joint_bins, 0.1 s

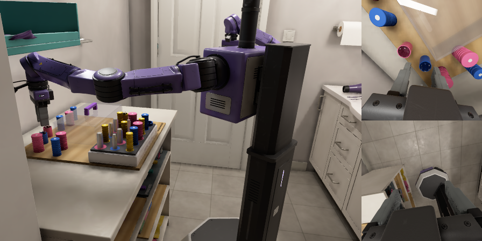R joints 157 89 53 123 45 152 -149, 353 -372 1062, 0 0 -100, -83 -55 0, 94. L joints 76 62 115 53 -63 -118 -71, 551 580 897, 0 0 -100, -98 18 0, 45. Torso joints 690. Camera -467 946 1266, 62 -70 -34, -74 -67 4

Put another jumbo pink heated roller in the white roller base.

128 128 128 128 128 128 128 255 126 137 126 134 131 131 125 121 128
